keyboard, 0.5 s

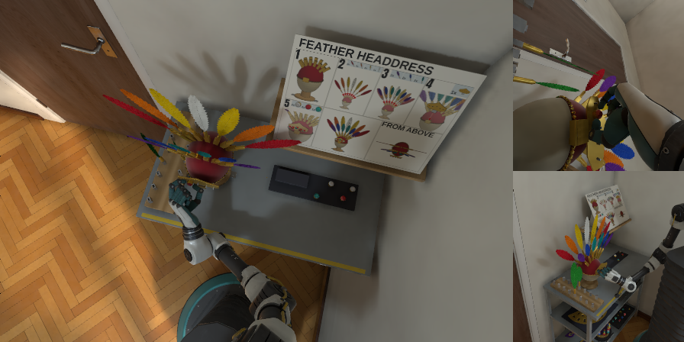R -191 981 256, 38 -18 91, -81 -53 23, 12, tips 17 27 106, 18 65 109, 7 44 63, -10 43 56, -22 42 51. Base. Camera 1171, 1 96 28, 100 -1 0

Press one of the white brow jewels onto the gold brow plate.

> d11 r5 s19 e1 j2 z4 thumb 0 -3 -1 index -1 3 -1 middle 0 -1 9 ring 0 -2 6 little 0 -1 6
